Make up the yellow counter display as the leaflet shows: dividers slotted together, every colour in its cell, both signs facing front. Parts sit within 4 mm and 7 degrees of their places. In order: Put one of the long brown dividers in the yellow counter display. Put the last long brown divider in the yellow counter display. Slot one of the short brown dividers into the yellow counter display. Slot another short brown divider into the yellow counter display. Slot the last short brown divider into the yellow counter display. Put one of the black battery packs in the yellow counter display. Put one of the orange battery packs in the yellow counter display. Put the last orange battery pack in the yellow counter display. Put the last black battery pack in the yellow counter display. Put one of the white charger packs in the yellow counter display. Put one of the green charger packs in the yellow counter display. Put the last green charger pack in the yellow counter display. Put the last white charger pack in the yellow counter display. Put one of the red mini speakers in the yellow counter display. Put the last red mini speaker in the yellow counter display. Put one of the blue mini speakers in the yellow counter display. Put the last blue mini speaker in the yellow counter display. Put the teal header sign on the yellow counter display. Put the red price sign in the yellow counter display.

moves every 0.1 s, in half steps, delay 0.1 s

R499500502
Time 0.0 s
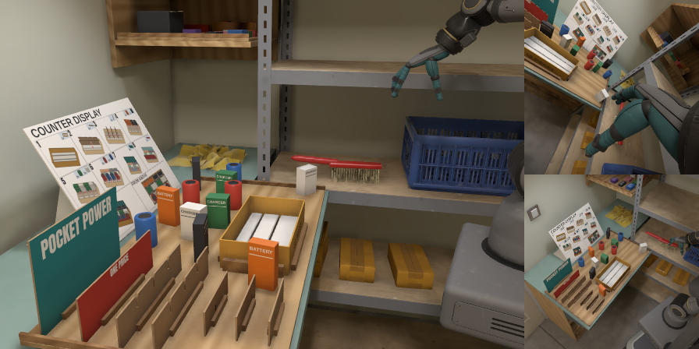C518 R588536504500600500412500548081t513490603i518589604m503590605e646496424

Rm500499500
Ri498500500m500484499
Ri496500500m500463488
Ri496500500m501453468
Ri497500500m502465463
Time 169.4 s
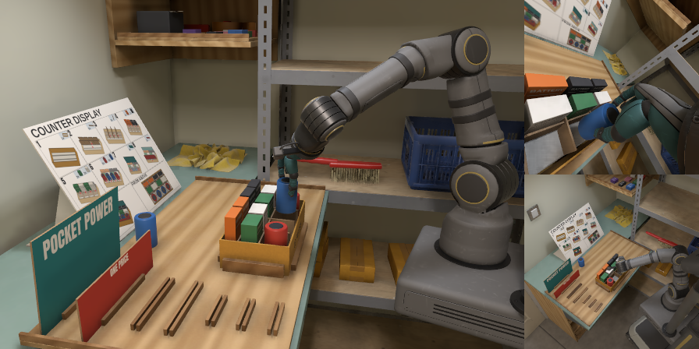C518 R512580471495599515470484594026t513512605i513564605m506538552e593511469

hold
hold
hold
R497504501503500497500
R495510502507500494500
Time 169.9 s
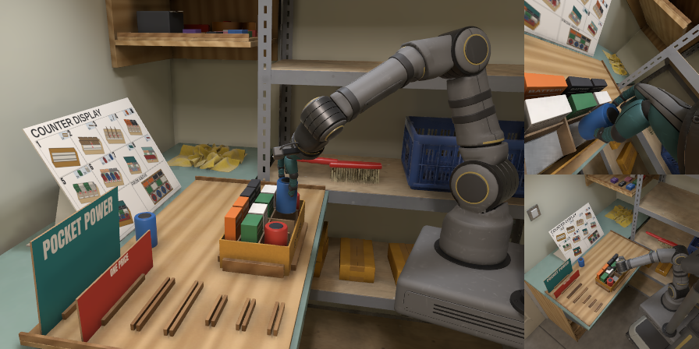C518 R512580472495599515470484594026t513512605i513564605m506538552e593511469

R495526502507500494500
R497540501
R499550502
R500552500
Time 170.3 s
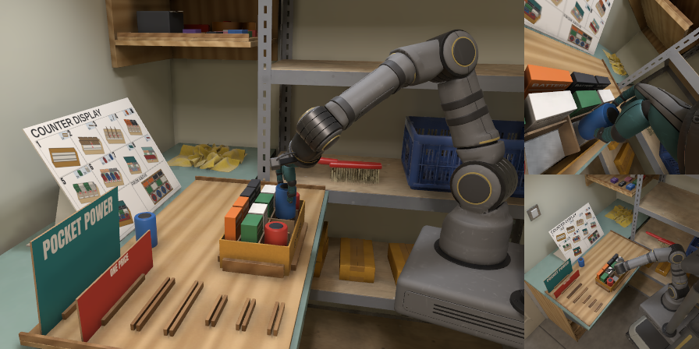C518 R512584472498598518470482594026t513512605i513564605m506538552e589513472

R500546500
R501536503
R501522503
R501514503
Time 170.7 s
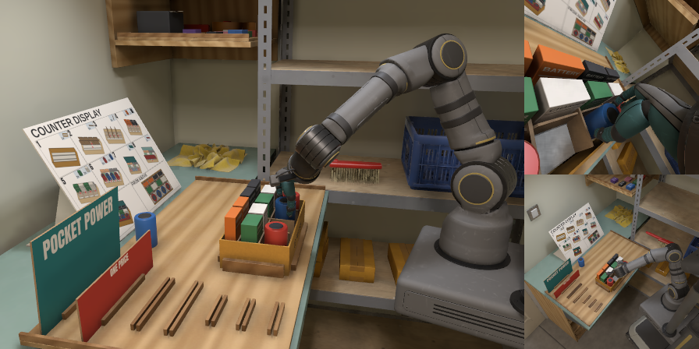C518 R512592472498598518470482593026t513512605i513564605m506538552e585515474

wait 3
Rt500506499i500494499
R499498502t500499500i500499500
Ri500501500
Rt500498500i500501500
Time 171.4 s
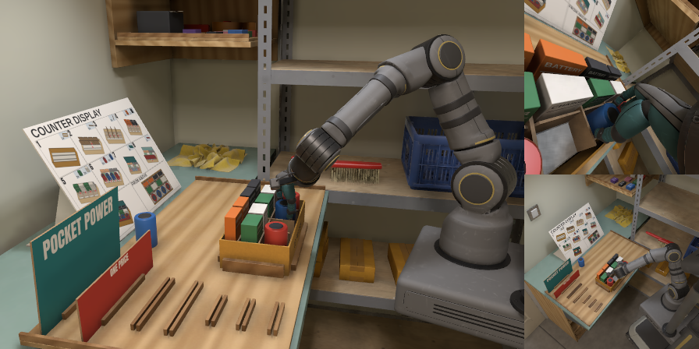C518 R512593472498598518470482594027t512512604i513565605m506538552e584515474

R500490500t500498500i500502500
R502480501t500497500i500502500
R502460501t500495500i500506500m500499504e520490496
R501446503m500500505
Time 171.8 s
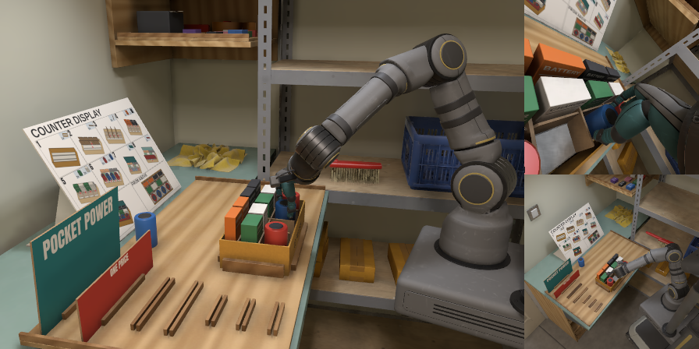C518 R512591472498598518470482594032t512508604i513568605m506538553e585515474

R499446502t500498500m500500505
R499458502m500500505
R500476500m500500504
Rm500499504
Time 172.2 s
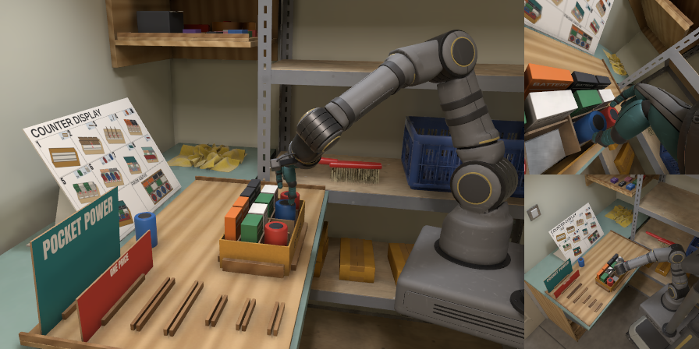C518 R512584472498598518470482593037t512505604i513573605m506537558e589513472

hold
hold
hold
B500503500
B498511500
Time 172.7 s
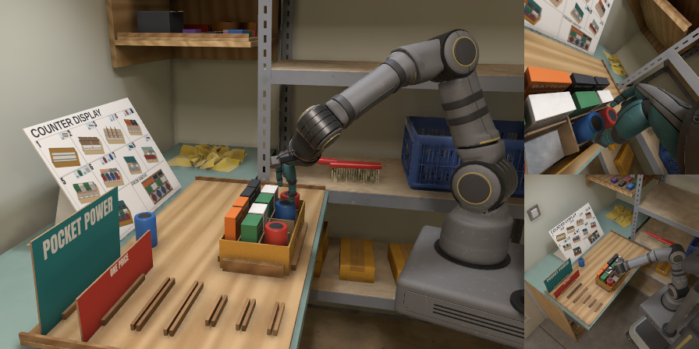C518 R512582472498598518470482594036t512505604i513573605m506536562e589513472

B497524500
B495537499
B494549499
B492557499
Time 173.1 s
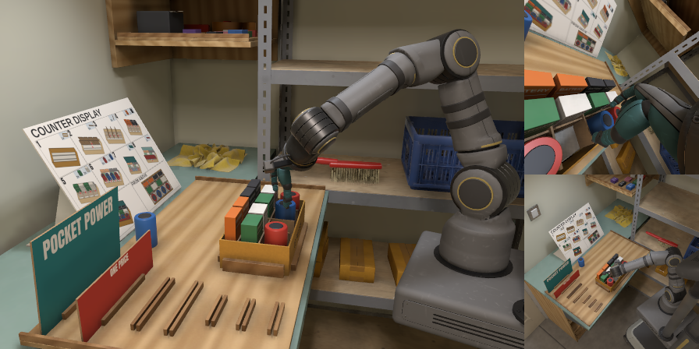C518 R508582462498598518470482594036t512505604i513573605m506536562e586513464

B491564499
B491567499
B491568499
B492566498
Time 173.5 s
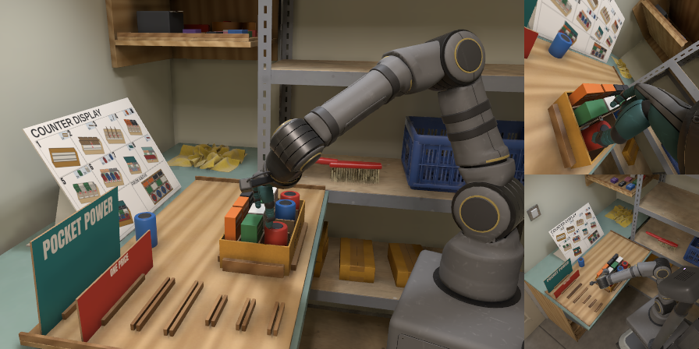C518 R498582438498598518470482594036t512505604i513573605m506536562e577513441

B492562498
B493554499
B494544500
B495533500
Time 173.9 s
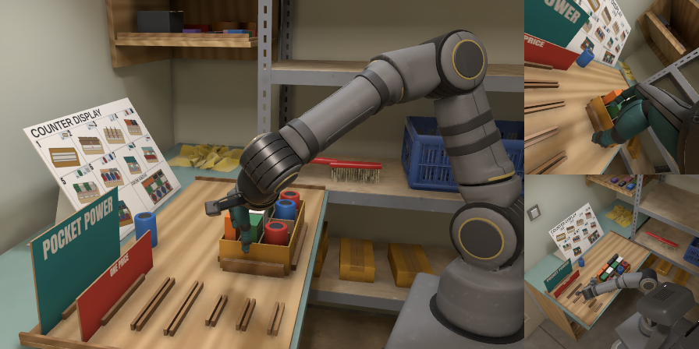C518 R489583416498598518470482594036t512505604i513573605m506536562e568513417

B497520500
hold
hold
hold
